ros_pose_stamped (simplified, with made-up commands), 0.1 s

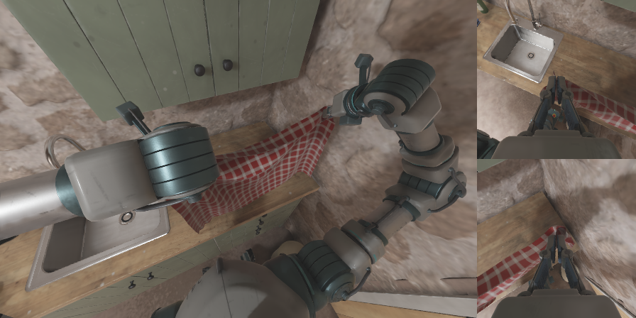R 358 -425 1394, 63 -30 -72, -44 -90 -1, 2. L 329 57 1395, 64 30 -71, 43 -90 0, 2. Base. Head -20 52. Camera 71 -30 1685, 58 -21 -78, -34 -94 0
right_pose: {position: {x: 0.3575, y: -0.4250, z: 1.3938}, orientation: {x: 0.903, y: -0.208, z: 0.367, w: 0.081}}
right_gripper: {position: 0.0024}
left_pose: {position: {x: 0.3288, y: 0.0566, z: 1.3954}, orientation: {x: -0.901, y: -0.204, z: -0.373, w: 0.084}}
left_gripper: {position: 0.0023}
base: {forward: 0.0000, left: 0.0000, turn_left: 0.000}
head: {pan: -0.350, tilt: 0.899}

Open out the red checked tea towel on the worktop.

right_pose: {position: {x: 0.3577, y: -0.4253, z: 1.3939}, orientation: {x: 0.903, y: -0.209, z: 0.368, w: 0.081}}
right_gripper: {position: 0.0004}
left_pose: {position: {x: 0.3287, y: 0.0566, z: 1.3954}, orientation: {x: -0.901, y: -0.204, z: -0.373, w: 0.084}}
left_gripper: {position: 0.0000}
base: {forward: 0.0001, left: -0.0001, turn_left: 0.000}
